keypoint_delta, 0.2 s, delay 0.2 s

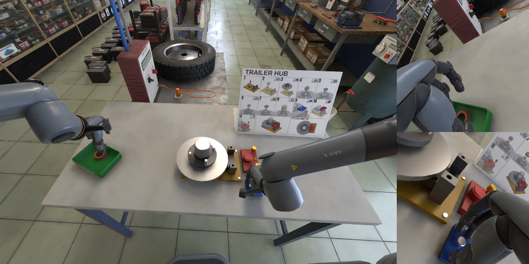R 197 591 254, -2 100 -2, 12 2 99, 28, tips 17 25 124, 26 69 125, 6 69 125, -13 40 67. L -320 443 350, 0 100 1, 29 1 -96, 29, tips 18 -16 108, 27 -78 109, 6 -44 75, -13 -40 66. Head -2 49. Camera 1481, 0 75 66, 100 0 0

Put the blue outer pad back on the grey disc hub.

R500500500502501515498500486t500508500i500491500m500491500r500500501 L500500501501501495498501503t500501500i500500500m500500500r500500500
